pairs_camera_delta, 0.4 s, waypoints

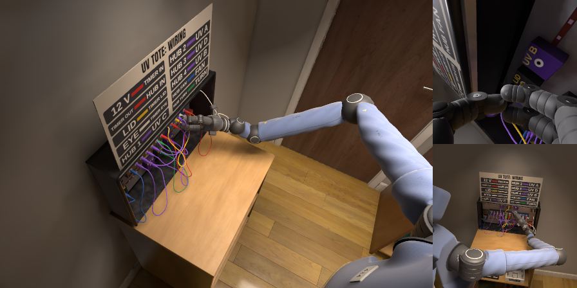R -135 -94 1121, -86 -5 -51, -51 11 85, 0, tips 0 -9 159, 15 4 159, -15 7 160. Base. Camera 1132, 7 -61 -79

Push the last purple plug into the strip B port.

position x=-49 y=-27 z=+4 rotation rx=-1.4 ry=+0.9 rz=-0.1 thumb thumb_x=+0 thumb_y=+3 thumb_z=-2 index index_x=+0 index_y=-1 index_z=-1 middle middle_x=+0 middle_y=-4 middle_z=-2 | base forward=+0 left=+0 turn_left=+0.1
